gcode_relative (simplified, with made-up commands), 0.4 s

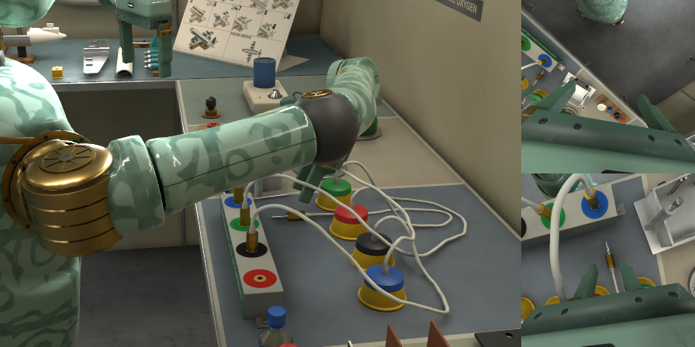R 583 -123 62, -31 20 -93, 54 84 0, 39. L 459 165 248, 0 0 -100, 0 100 0, 110. Base. Camera -196 -869 590, 61 67 -42, 74 -67 2

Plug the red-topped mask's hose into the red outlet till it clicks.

T1 G91 G1 X-0.7 Y1.9 Z-37.0 A-0.2 B0.5 C0.0 S39.3
